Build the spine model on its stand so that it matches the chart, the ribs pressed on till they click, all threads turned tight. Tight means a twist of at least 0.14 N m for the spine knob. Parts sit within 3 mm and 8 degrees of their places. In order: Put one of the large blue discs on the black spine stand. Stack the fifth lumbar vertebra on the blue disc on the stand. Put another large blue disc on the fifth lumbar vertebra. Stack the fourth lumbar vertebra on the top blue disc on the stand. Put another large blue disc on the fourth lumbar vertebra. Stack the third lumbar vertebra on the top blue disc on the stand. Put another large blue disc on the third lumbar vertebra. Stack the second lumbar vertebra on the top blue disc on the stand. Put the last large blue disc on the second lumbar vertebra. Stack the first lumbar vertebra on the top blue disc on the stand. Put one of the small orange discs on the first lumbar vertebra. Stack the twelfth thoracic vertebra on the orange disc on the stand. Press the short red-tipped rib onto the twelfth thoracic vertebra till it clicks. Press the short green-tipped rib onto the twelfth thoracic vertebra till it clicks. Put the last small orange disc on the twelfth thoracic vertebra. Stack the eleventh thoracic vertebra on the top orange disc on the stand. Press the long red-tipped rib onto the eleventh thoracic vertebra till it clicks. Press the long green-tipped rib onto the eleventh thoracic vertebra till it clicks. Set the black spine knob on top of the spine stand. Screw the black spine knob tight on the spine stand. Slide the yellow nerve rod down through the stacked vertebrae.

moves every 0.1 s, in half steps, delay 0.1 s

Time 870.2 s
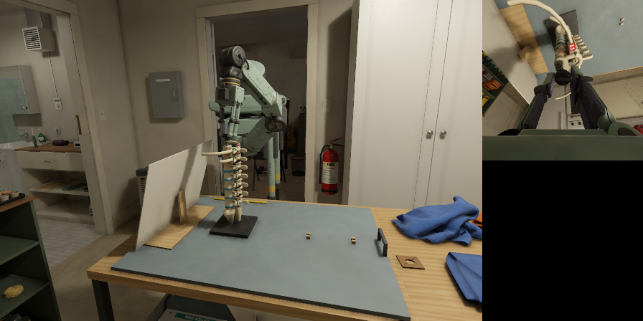C513 R489533484489597480585499448027e538530552

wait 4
R499502501
R500504506
R500506506
R501508504
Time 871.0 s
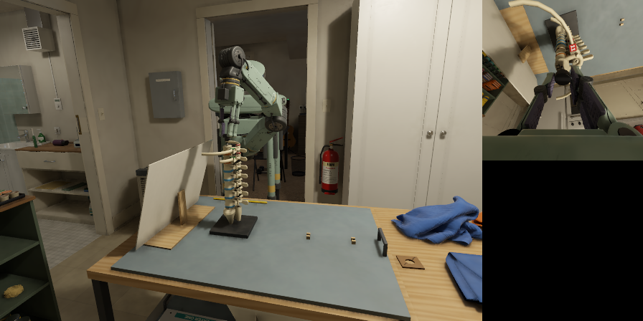C513 R489533485489597480585499448027e539530553

R500510500
R500512500
R500510500
hold
